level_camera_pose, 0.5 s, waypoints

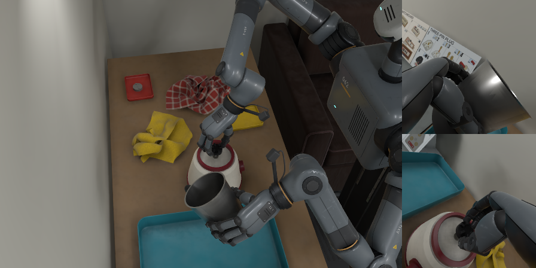R 54 1054 823, -1 100 0, -87 -1 -50, 27, tips 17 23 124, 25 68 125, 6 66 125, -14 43 56. L 53 931 529, -71 62 33, 41 -1 91, 90, tips 16 24 117, 27 -83 125, 6 -82 126, -16 -83 122. Camera 1241, 1 77 64, 100 -1 0
R513763456499600500413499450027t500500500i500500500m500500500r500500500 L513733382429562533541499591090t500500500i500500500m500500500r500500500

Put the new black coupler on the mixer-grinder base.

R513764456499600500413499450012t503522494i499487496m500492497 L513732382429562533541499591076t500477508i498526495m500516496r499506499
